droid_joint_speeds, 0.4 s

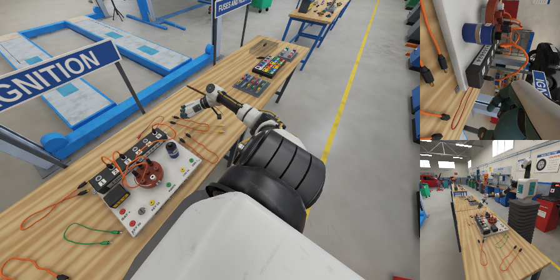R joints 8 52 80 108 -56 -134, 515 -440 154, 82 1 -58, 2 100 4, 17, tips 15 25 125, 15 69 125, 6 44 75, -10 40 66, -21 39 60. Torso joints 445. Base. Head -52 55. Camera 36 -64 736, 35 -45 -82, -79 -61 0

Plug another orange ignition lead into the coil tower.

[-0.17, -0.22, 0.26, -0.72, -0.23, 0.71, 0.83, 0.000, 0.000, 0.000, 0.000, 0.000, 0.000, 0.000, 0.000, 0.000, 0.000, 0.000, 0.000, 0.000, 0.000, 0.000, 0.000, 0.000, 0.000, 0.000, 0.00, 0.00]
